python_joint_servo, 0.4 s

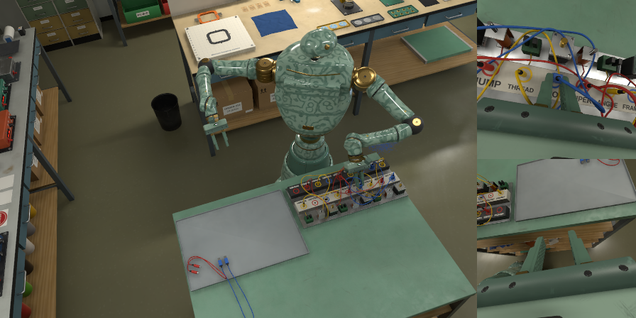R joints 86 92 -82 117 -93 53 -29, 460 -375 241, 57 41 -71, 58 -81 0, 40. L joints 56 57 -76 127 65 -113 136, 441 291 75, 49 28 -82, 51 -86 1, 14. Torso joints 389. Base. Camera 1621 145 1640, -60 -23 -77, -25 96 -9
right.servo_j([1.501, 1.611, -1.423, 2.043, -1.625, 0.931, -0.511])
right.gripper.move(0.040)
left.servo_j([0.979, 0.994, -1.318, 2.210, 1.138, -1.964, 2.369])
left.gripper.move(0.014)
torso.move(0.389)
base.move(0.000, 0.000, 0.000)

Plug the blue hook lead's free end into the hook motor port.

right.servo_j([1.501, 1.610, -1.423, 2.043, -1.626, 0.930, -0.510])
left.servo_j([0.968, 0.990, -1.323, 2.200, 1.118, -1.949, 2.363])
left.gripper.move(0.000)
